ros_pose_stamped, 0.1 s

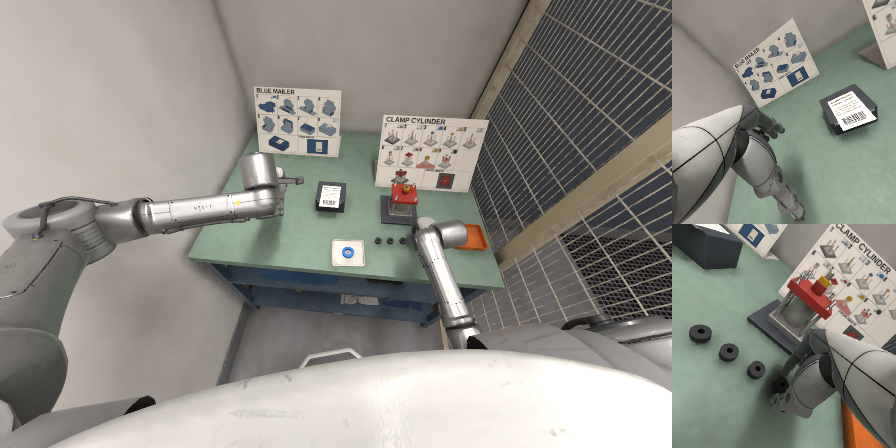R 524 -380 22, 0 0 -100, 99 -16 0, 17, tips 15 27 135, 16 74 135, 7 46 78, -11 43 71. L 643 82 209, 0 0 -100, -100 0 0, 104, tips 9 10 133, 25 -112 135, 6 -113 135, -11 -113 131. Base. Camera 127 -12 755, 57 -9 -82, -16 -99 0
right_pose: {position: {x: 0.5235, y: -0.3804, z: 0.0219}, orientation: {x: 0.760, y: 0.650, z: 0.001, w: 0.001}}
right_gripper: {position: 0.0167}
right_thumb: {thumb_x: 0.0146, thumb_y: 0.0268, thumb_z: 0.1345}
right_index: {index_x: 0.0163, index_y: 0.0739, index_z: 0.1351}
right_middle: {middle_x: 0.0072, middle_y: 0.0455, middle_z: 0.0778}
right_ring: {ring_x: -0.0106, ring_y: 0.0434, ring_z: 0.0711}
left_pose: {position: {x: 0.6429, y: 0.0818, z: 0.2086}, orientation: {x: 0.707, y: -0.707, z: -0.001, w: 0.000}}
left_gripper: {position: 0.1037}
left_thumb: {thumb_x: 0.0088, thumb_y: 0.0099, thumb_z: 0.1331}
left_index: {index_x: 0.0249, index_y: -0.1125, index_z: 0.1348}
left_middle: {middle_x: 0.0065, middle_y: -0.1125, middle_z: 0.1353}
left_ring: {ring_x: -0.0114, ring_y: -0.1132, ring_z: 0.1313}
base: {forward: 0.0000, left: 0.0000, turn_left: 0.000}

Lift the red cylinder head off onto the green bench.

right_pose: {position: {x: 0.5235, y: -0.3806, z: 0.0270}, orientation: {x: 0.760, y: 0.650, z: 0.001, w: 0.000}}
right_gripper: {position: 0.0169}
right_thumb: {thumb_x: 0.0141, thumb_y: 0.0267, thumb_z: 0.1345}
right_index: {index_x: 0.0162, index_y: 0.0733, index_z: 0.1350}
right_middle: {middle_x: 0.0071, middle_y: 0.0465, middle_z: 0.0794}
right_ring: {ring_x: -0.0106, ring_y: 0.0435, ring_z: 0.0714}
left_pose: {position: {x: 0.6429, y: 0.0816, z: 0.2087}, orientation: {x: 0.707, y: -0.707, z: -0.001, w: 0.001}}
